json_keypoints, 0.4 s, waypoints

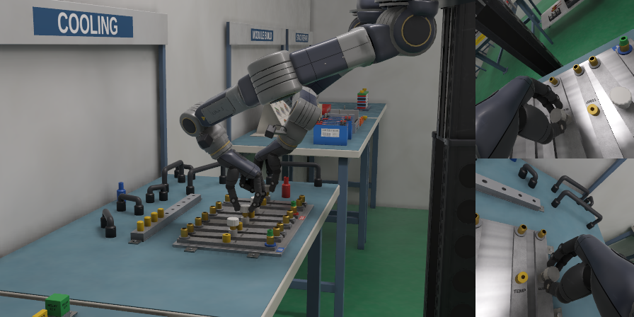R 366 -128 58, 1 0 -100, 73 -68 1, 19, tips 15 30 124, 24 64 125, 6 64 125, -10 43 56, -22 42 51. L 421 96 59, 0 0 -100, 100 -1 0, 19, tips 16 -30 124, 24 -63 125, 6 -65 126, -10 -43 56, -22 -42 51. Base. Camera 379 1584 440, 4 -98 -18, -100 -4 0
{"right": {"points": [365.2, -127.0, 177.8, 351.5, -114.3, 57.7, 380.1, -140.7, 57.9], "thumb": [14.7, 30.1, 124.1], "index": [24.1, 63.8, 125.0], "middle": [5.9, 64.5, 125.2], "ring": [-10.1, 43.2, 55.5], "little": [-21.7, 41.7, 50.7]}, "left": {"points": [420.8, 95.1, 179.2, 440.6, 95.4, 59.3, 401.8, 95.7, 59.2], "thumb": [16.3, -30.4, 124.4], "index": [24.4, -63.4, 125.3], "middle": [5.7, -64.8, 125.7], "ring": [-9.9, -43.0, 55.6], "little": [-21.7, -41.8, 51.2]}, "base": [0.0, 0.0, 0.000]}

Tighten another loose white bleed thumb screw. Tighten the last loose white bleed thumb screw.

{"right": {"points": [368.2, -129.2, 177.6, 347.9, -115.6, 57.6, 388.8, -141.5, 57.5], "thumb": [14.7, 24.7, 124.4], "index": [23.9, 68.8, 125.0], "middle": [6.1, 69.6, 125.3], "ring": [-10.3, 43.5, 55.3], "little": [-21.3, 41.7, 50.7]}, "left": {"points": [419.4, 93.7, 179.6, 442.9, 98.0, 59.7, 396.4, 90.2, 59.5], "thumb": [16.8, -25.8, 124.7], "index": [25.1, -68.9, 125.5], "middle": [5.4, -69.8, 125.9], "ring": [-10.0, -43.3, 55.2], "little": [-21.2, -41.1, 51.6]}, "base": [0.1, 0.1, 0.000]}
